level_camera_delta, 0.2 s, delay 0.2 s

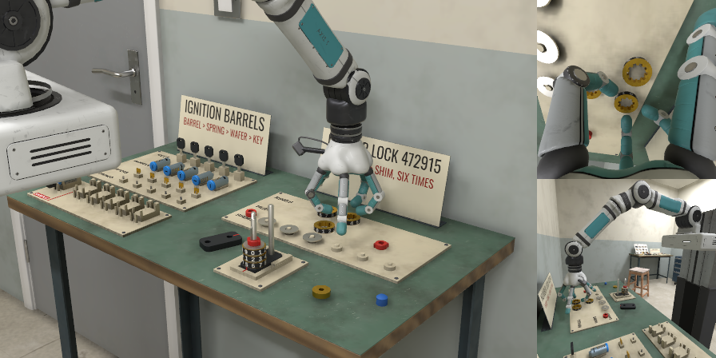R 140 575 1338, 0 100 0, 99 0 17, 47, tips 0 -32 133, 111 -36 131, 19 25 133, -18 25 133, -113 -37 129. Base. Camera 593, -1 35 94, 100 1 0

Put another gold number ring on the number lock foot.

R507504495500500500497t500502499i500500500m498498499r502498499l503501502 B500500500
